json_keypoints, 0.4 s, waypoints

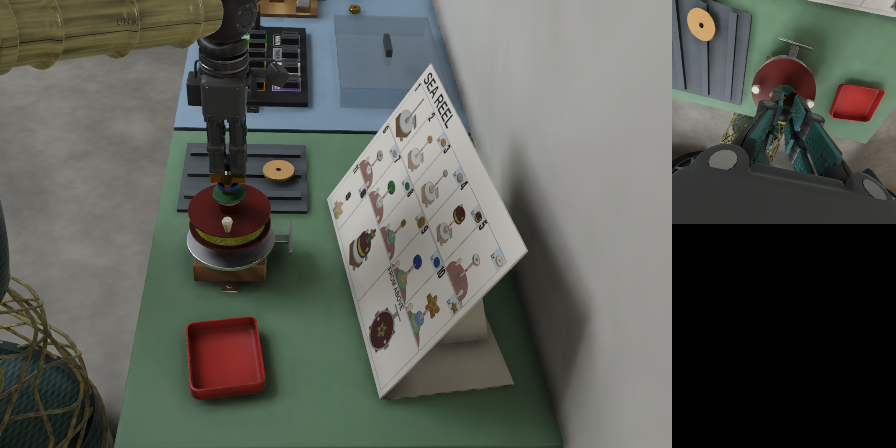R 594 80 200, 0 0 -100, 27 -96 0, 14. Camera 926 -758 881, -15 73 -67, 97 25 6
{"arm": {"points": [594.4, 80.1, 319.7, 589.4, 96.1, 199.7, 598.6, 63.8, 199.7]}}

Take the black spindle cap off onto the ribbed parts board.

{"arm": {"points": [594.1, 80.3, 344.7, 590.3, 93.2, 224.7, 597.8, 67.0, 224.7]}}
